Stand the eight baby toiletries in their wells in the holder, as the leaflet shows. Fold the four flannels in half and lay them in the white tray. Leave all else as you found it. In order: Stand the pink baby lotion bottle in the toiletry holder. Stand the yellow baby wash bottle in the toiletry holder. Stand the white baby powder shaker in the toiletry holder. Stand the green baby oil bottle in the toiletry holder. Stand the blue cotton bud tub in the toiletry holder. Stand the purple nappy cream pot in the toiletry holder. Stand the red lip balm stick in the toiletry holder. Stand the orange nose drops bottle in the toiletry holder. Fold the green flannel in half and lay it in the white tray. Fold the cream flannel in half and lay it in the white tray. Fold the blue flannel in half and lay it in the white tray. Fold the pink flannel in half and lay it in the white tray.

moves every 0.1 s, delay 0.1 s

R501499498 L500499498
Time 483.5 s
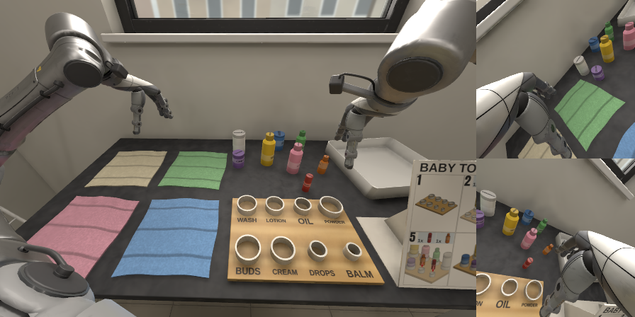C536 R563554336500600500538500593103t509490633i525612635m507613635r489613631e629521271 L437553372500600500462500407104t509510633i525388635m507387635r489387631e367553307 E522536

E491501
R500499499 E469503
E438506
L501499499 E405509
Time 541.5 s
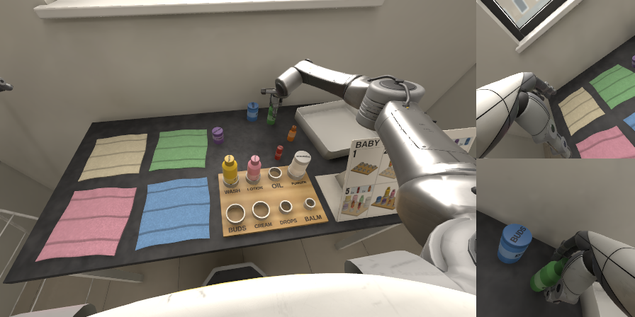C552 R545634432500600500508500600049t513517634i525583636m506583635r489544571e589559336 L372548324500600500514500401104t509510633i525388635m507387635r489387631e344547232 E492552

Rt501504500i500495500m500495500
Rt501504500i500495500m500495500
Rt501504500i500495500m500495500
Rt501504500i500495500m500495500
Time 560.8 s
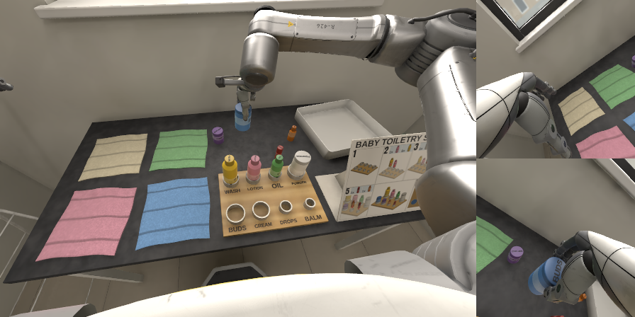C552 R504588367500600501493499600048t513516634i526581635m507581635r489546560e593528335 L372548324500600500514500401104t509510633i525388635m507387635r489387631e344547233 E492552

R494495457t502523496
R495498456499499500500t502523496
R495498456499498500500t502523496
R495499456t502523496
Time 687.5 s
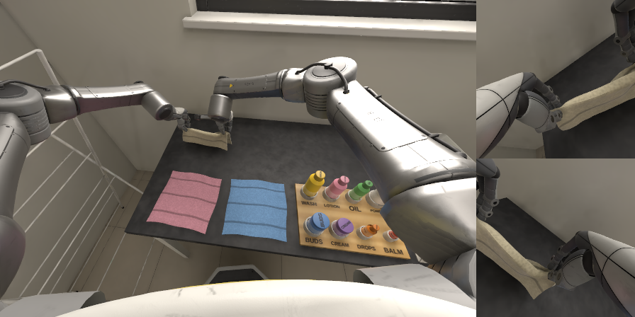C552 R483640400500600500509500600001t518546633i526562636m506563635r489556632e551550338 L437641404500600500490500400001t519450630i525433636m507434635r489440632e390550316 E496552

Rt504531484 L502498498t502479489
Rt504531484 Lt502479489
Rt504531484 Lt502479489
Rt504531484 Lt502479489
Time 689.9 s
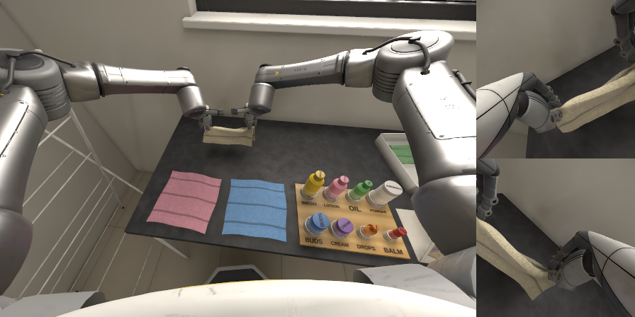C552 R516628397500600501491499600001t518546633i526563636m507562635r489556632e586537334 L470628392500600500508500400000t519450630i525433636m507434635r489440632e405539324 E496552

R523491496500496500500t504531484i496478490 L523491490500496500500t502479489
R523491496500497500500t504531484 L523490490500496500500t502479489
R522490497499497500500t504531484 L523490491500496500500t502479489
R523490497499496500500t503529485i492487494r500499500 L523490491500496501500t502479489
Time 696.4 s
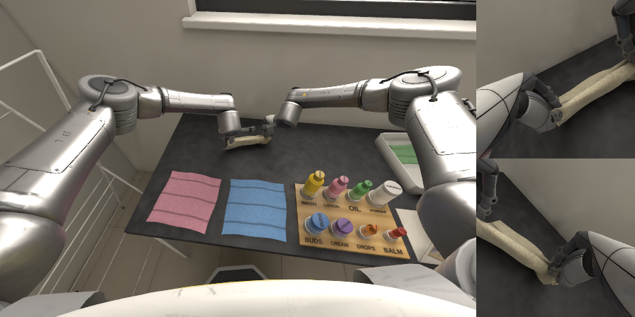C552 R537652399500600501480499598000t519553631i524560636m506563636r489555632e598551329 L491651390500600500521500402000t519450630i524433636m507434635r489440632e430556329 E496552

R502511483t502523487 L502511484t502479489
R503510483t502523487 L503510483t502479489
R503511483t502523487 L503510483t502479489
R502511483t502523487e501504499 L502511483t502479489
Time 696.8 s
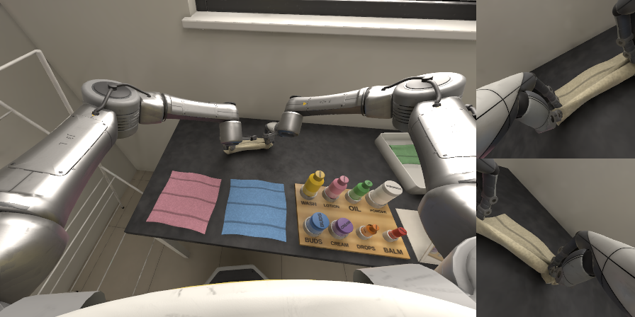C552 R538657393500600501480499598000t519553631i524560636m506563636r489555632e601554327 L492656383500600500521500402000t519450630i524433636m507434635r489440632e430558329 E496552

R503511483t502523487e501505499 L502511483t502479489
R502509484t502523487e502508498 L502510484t502479489
R502508486t502523487 L502508487t502479489
R501506489t502523487 L501505490t502479489
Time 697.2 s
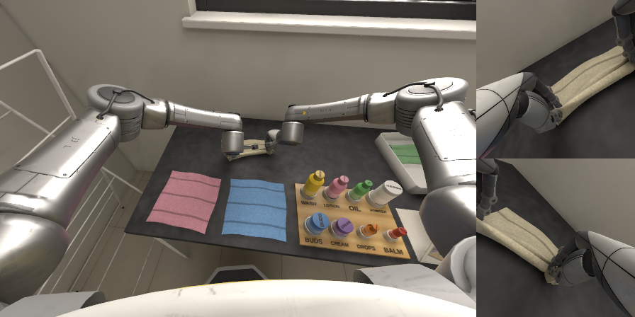C552 R539661387500600500480500598000t519553631i524560636m506562636r489555632e603556326 L494661377500600500521500402000t519450630i524433636m507434635r489440632e431561329 E496552

R501505492t502523487 L500504492t502479489
R500502495t502523487 L500502495t502479489
Rt502523487 Lt502479489
Rt502523487 L499499498t502479489
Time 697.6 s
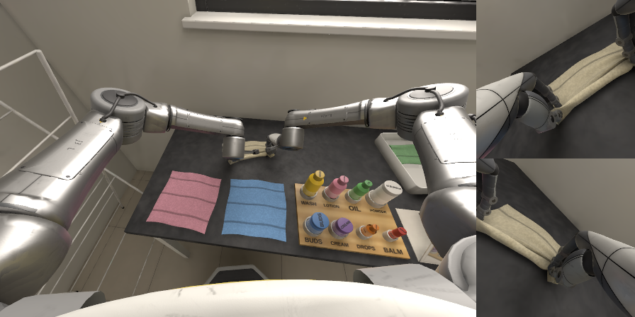C552 R539663385500600501480499598000t519553631i524560636m506562636r489555632e604557325 L494663375500600500521500402000t519450630i524433636m507434635r489440632e431562328 E496552

R500500498t502523487 Lt502479489
Rt502523487 Lt502479489
Rt502523487 Lt501481491i498520492m499509496r500499500
Rt502523487 L499499498t499495498i499511496m499504498r500495500
Rt502523487 Lt497512503i500500499m500497500r500491500
Rt502523487 L499498498t496520504i500495499m500495500r500491500
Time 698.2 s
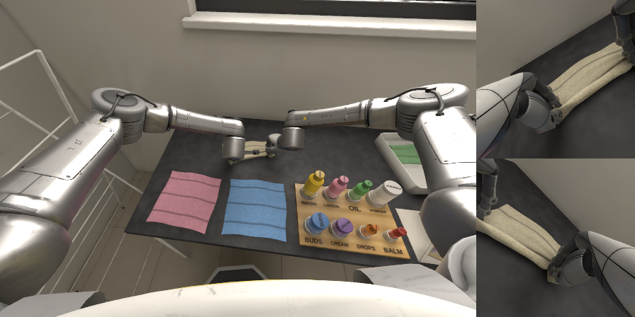C552 R540663385500600500480499598000t519553631i524560636m506562636r489555632e604557325 L494663375500600500521500402003t518453631i524434636m506433635r489435631e431562328 E496552

Rt502523487 L499498498t496521503m501494500r500493500
Rt502523487 L499498498t498512501r500496500
Rt502523487 L500499498t499503500m500499500
Rt502523487 L500499498
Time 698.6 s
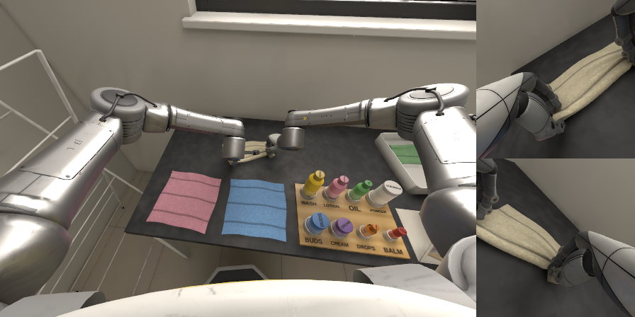C552 R540663385500600500480500598000t519553631i524560636m506562636r489555632e604557325 L494662374500600500521500402028t515472634i524428635m507428635r489428632e431561329 E496552

Rt502523487 L499497498i500499500m499500500r500499500
Rt502523487 L499495498m500499500
Rt502523487 L499493498t500501500i500498500m500498500r500498500
Rt502523487 L499490499
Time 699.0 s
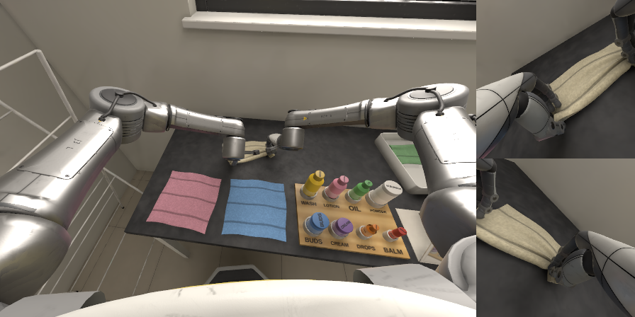C552 R540663385500600500480500598000t519553631i524560636m506562636r489555632e604557325 L494661374500600500521500402028t515471634i524427635m506427635r489427632e430560329 E496552

Rt502523487 L500488499t500502500r500498500
Rt502523487 L500489499
Rt502523487 L500490500499500499500t500502500i500498500m500498500r500498500
Rt502523487 L500489503498501499500
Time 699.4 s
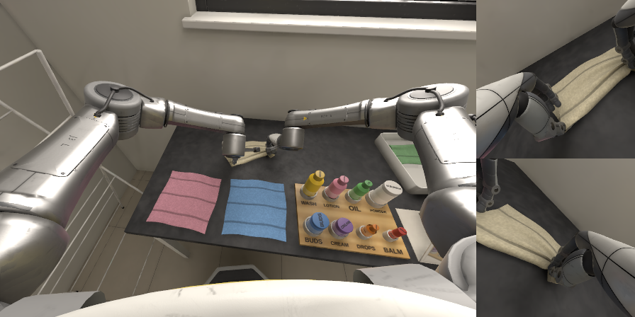C552 R540663385500600500480500598000t519553631i524560636m506562636r489555632e604557325 L494656374500600499521499402031t515473634i524426635m506426635r489425632e429557329 E496552

Rt502523487 L501489508496502499500t500502500i500498500m500498500r500498500
Rt502523487 L501491515493502499500
Rt502523487 L502494520490503499500t500502500i500498500m500498500r500498500
Rt502523487 L503496523489503498500
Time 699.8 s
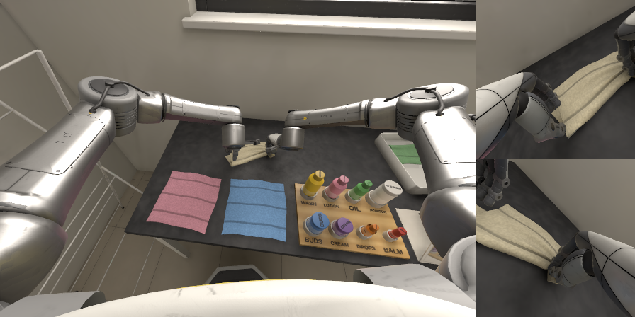C552 R540663385500600500480499598000t519553631i524560636m506562636r489555632e604557325 L495653380501599489518489402035t514475634i524423635m506423635r489423632e430556329 E496552

Rt502523487 L503497524489503497500t500502500m500498500
Rt502523487 L503498524490504497500r500499500
Rt502523487 L502500523491503497500i500499500
Rt502523487 L501505520494502498500
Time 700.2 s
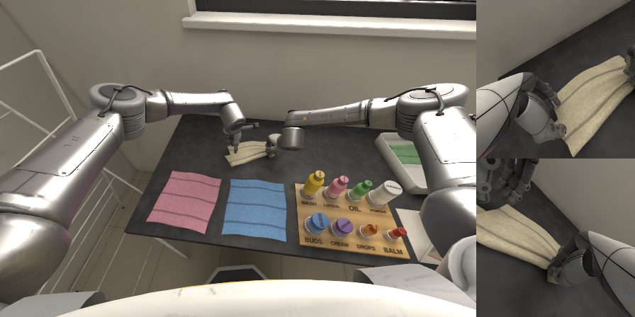C552 R540663385500600500480499598000t519553631i524560636m506562636r489555632e604557325 L497652390503596473513473405039t514477634i524422635m506421635r489421632e436562329 E496552

Rt502523487 L499509516496501499500
Rt502523487 L497511511
Rt502523487 L497510507
Rt502523487 L497508504
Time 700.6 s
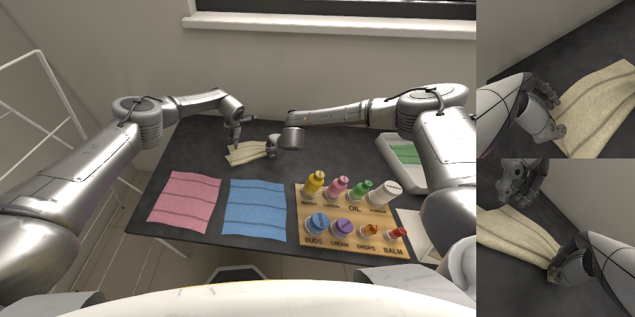C552 R540663385500600500480500598000t519553631i524560636m506562636r489555632e604557325 L497657396504595469511468406039t514477634i524421635m506421635r489421632e442568327 E496552

Rt502523487 L498504502
Rt502523487
Rt502523487
Rt502523487
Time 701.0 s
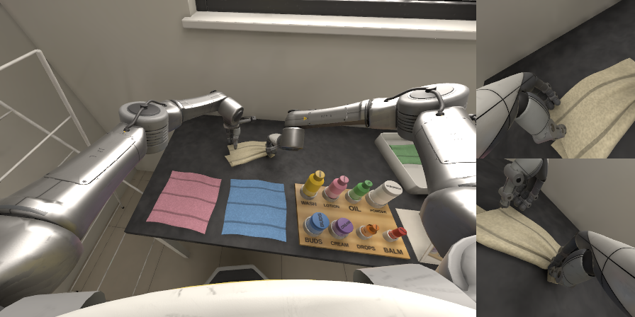C552 R540663385500600500480500598000t519553631i524560636m506562636r489555632e604557325 L496658397504595469511469406039t514477634i524421635m506421635r489421632e444569327 E496552

Rt502523487
Rt502523487 L499500498
Rt502523487 L499503498
Rt502523487 L499506498
Rt502523487 L499507498
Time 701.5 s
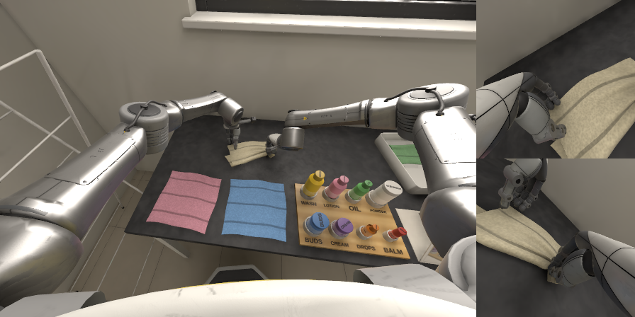C552 R540663385500600500480500598000t519553631i524560636m506562636r489555632e604557325 L496660397504595469511469406039t514477634i524421635m506421635r489421632e444570327 E496552

Rt502523487 L499506498
Rt502523487 L500504498
Rt502523487 L500502498
Rt502523487 L499500498
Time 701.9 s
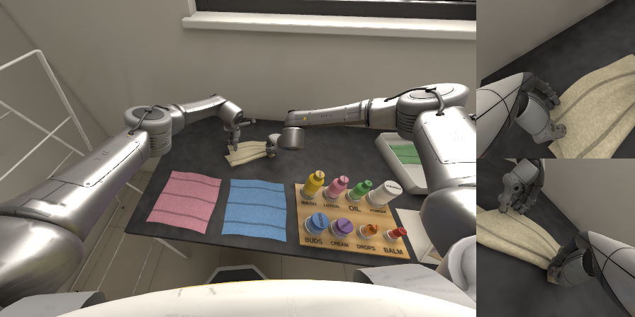C552 R540663385500600500480500598000t519553631i524560636m506562636r489555632e604557325 L497662397504595469511469406039t514477634i524421635m506421635r489421632e446572326 E496552

Rt502523487
Rt502523487
Rt502523487
Rt502523487
Rt502523487 L499499498
Rt502523487
Rt502523487 L499500497
Rt502523487
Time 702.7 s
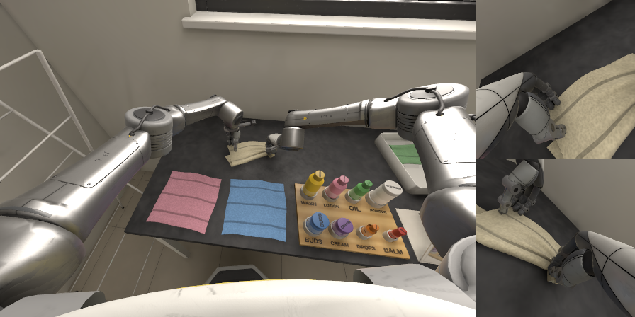C552 R540663385500600500480500598000t519553631i524560636m506562636r489555632e604557325 L496663397504595469512469406039t514477634i524421635m506421635r489421632e446572326 E496552

Rt502523487 L499499498
Rt502523487
Rt502523487 L500500498
Rt502523487 L499500497
Rt502523487
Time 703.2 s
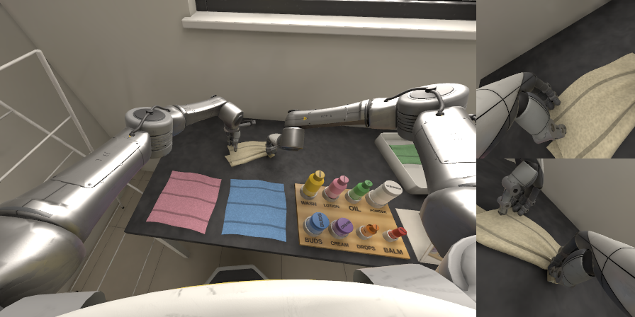C552 R540663385500600500480500598000t519553631i524560636m506562636r489555632e604557325 L497663397504595469512469406039t514477634i524421635m506421635r489421632e446572326 E496552

Rt502523487 L498499496500499499500
Rt502523487 L498499494500498499500
Rt502523487 L498499493500497500500i501500501
Rt502523487 L498499493500497500500
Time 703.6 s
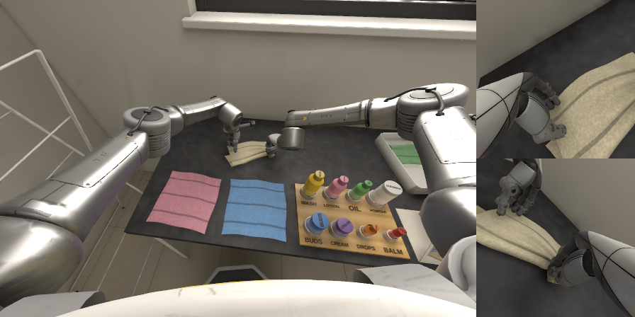C552 R540663385500600500480500598000t519553631i524560636m506562636r489555632e604557325 L496663395505595470514469406040t514477634i525421635m506421635r489421632e444572326 E496552

Rt502523487 L498499493500496500500
Rt502523487 L497499492500496500500i500502500
Rt502523487 L497499491499496500500
Rt502523487 L497499491499496500500i499503499
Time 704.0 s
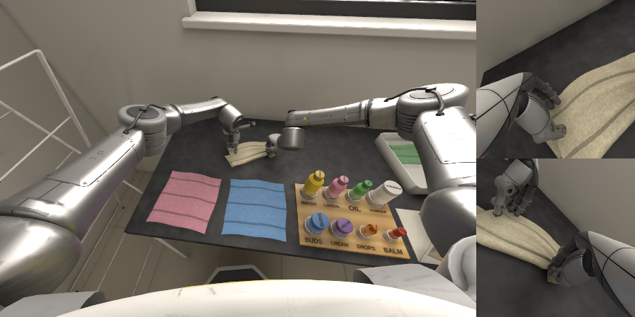C552 R540663385500600500480500598000t519553631i524560636m506562636r489555632e604557325 L496663393507595470519470407040t514477634i526420636m506421635r489421632e441570327 E496552

Rt502523487 L498499492500496500500
Rt502523487 L498499492500496500500
Rt502523487 L498498492500496500500
Rt502523487 L499499492500496500500i500499500
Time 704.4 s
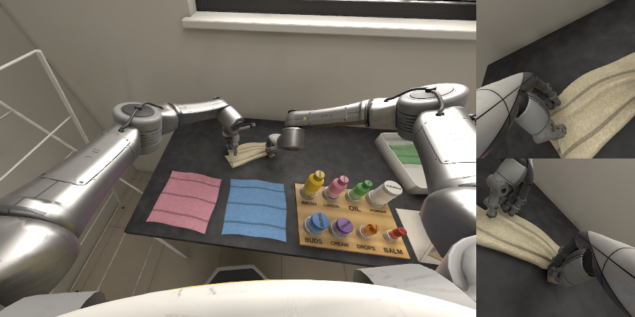C552 R540663385500600500480500598000t519553631i524560636m506562636r489555632e604557325 L495663390509595471524469408039t514477634i525423635m506421635r489421632e438569327 E496552

Rt502523487 L499499492499496500500
Rt502523487 L498499493499496501500
Rt502523487 L498500492500496500500
Rt502523487 L499501492500496500500
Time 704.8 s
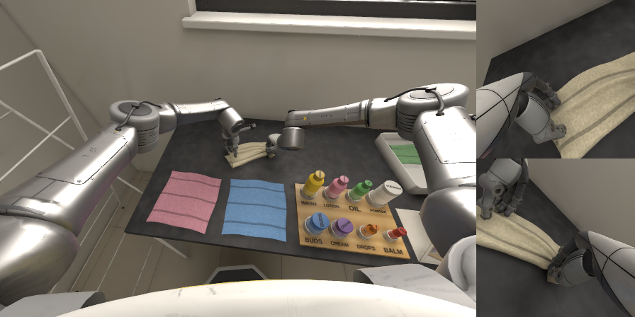C552 R540663385500600500480500598000t519553631i524560636m506562636r489555632e604557325 L495663388510595471530469410039t514477634i525421635m506421635r489421632e437568327 E496552

Rt502523487 L499501493500496500500
Rt502523487 L499501493500497500500
Rt502523487 L499500493499497500500
Rt502523487 L499500493499498500500
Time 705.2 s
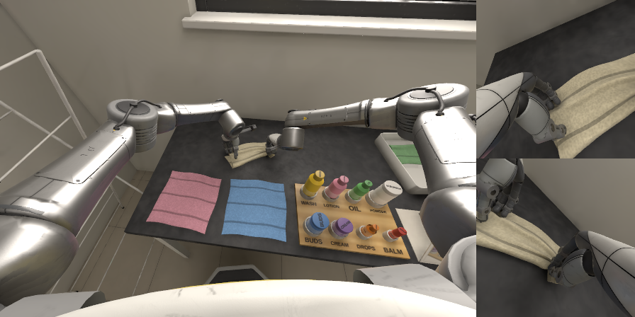C552 R540663385500600500480500598000t519553631i524560636m506562636r489555632e604557325 L495664386512595472536470412040t514477634i525420635m506421635r489421632e437568328 E496552

Rt502523487 Li499502500
Rt502523487
Rt502523487 Li499503500
Rt502523487
Rt502523487
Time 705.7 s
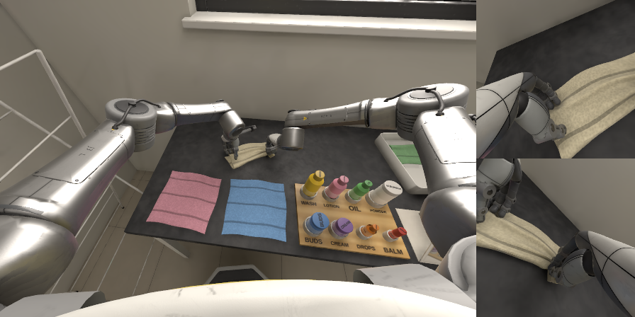C552 R540663385500600500480500598000t519553631i524560636m506562636r489555632e604557325 L495663385512595472536469412039t514477634i525422636m506421636r489421632e436567328 E496552

Rt502523487 Li499503500
Rt502523487 Lm500501501
Rt502523487
Rt502523487
Rt502523487
Rt502523487
Rt502523487
Rt502523487 Li500501500m500500499
Rt502523487 L499499498500500500500
Rt502523487 L499497498
Rt502523487 L500496498
Rt502523487 L500494499
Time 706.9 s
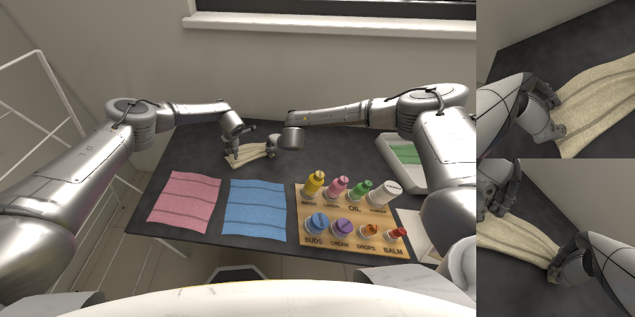C552 R540663385500600500480500598000t519553631i524560636m506562636r489555632e604557325 L495663385512595472536470412039t514477634i525422636m507422635r489421632e436567328 E496552

Rt502523487 L500492501i500500499
Rt502523487 L500493504499502500500i500499500
Rt502523487 L500495508499505500500
Rt502523487 L500497511500506500500
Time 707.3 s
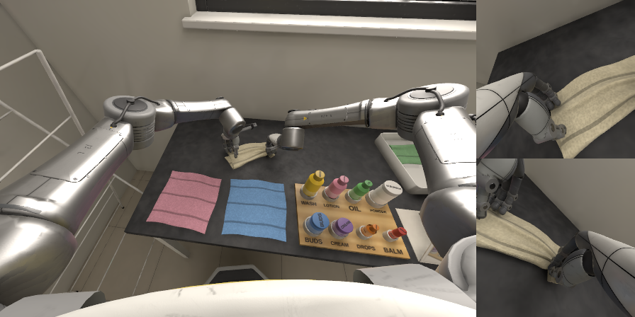C552 R540663385500600500480499598000t519553631i524560636m506562636r489555632e604557325 L495661386511595471534469411039t514477634i525422635m507422635r489421632e437566328 E496552

Rt502523487 L500498511500505500500
Rt502523487 L500501507500503500500
Rt502523487 L500503504500502500500
Rt502523487 L500503501
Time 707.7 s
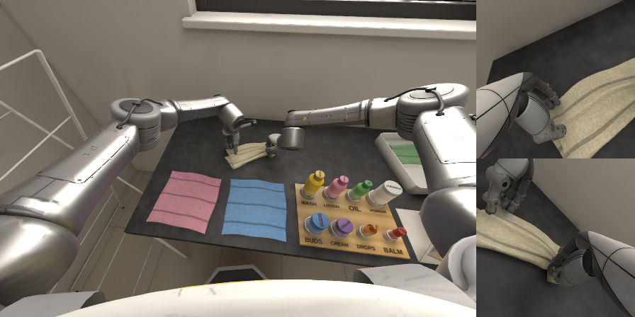C552 R540663385500600500480500598000t519553631i524560636m506562636r489555632e604557325 L495661391509595469528468410039t514477634i525422636m507422635r489421632e440568327 E496552

Rt502523487 L499502499501501500500
Rt502523487
Rt502523487
Rt502523487
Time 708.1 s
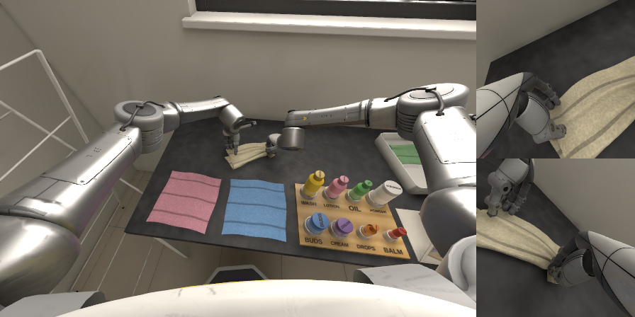C552 R540663385500600500480500598000t519553631i524560636m506562636r489555632e604557325 L495662391508595470527469409039t514477634i525422636m507422635r489421632e441569327 E496552

Rt502523487
Rt502523487
Rt502523487 L499501498
Rt502523487 L499503498
Rt502523487 L500505498
Rt502523487 L500505497
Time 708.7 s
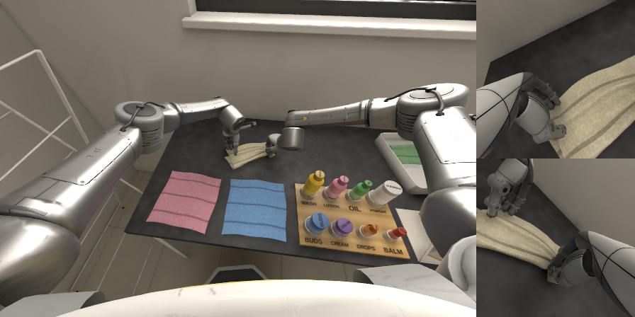C552 R540663385500600500480500598000t519553631i524560636m506562636r489555632e604557325 L496664391508595470527469409039t514477634i524422636m506422635r489421632e441570327 E496552

Rt502523487 L500504497
Rt502523487 Li501499500
Rt502523487 Lm500499501
Rt502523487 Li501498500m500498501
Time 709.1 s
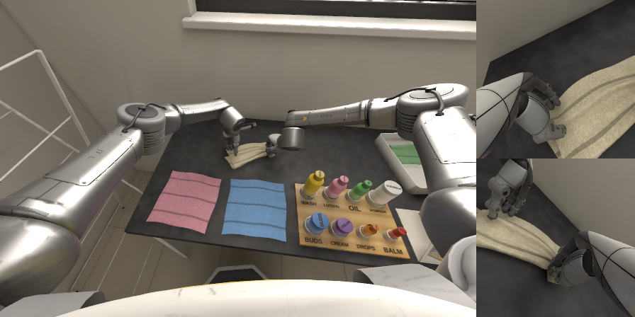C552 R540663385500600500480500598000t519553631i524560636m506562636r489555632e604557326 L495664391508595471528470409038t514477634i525423635m506423635r489421632e441570327 E496552

Rt502523487
Rt502523487 Li501497501
Rt502523487 Lm500497501
Rt502523487 Li501497501
Rt502523487 L500503496
Rt502523487 L500503495499499500500i501496501
Rt502523487 Lm500497501
Rt502523487 L499502494499499500500
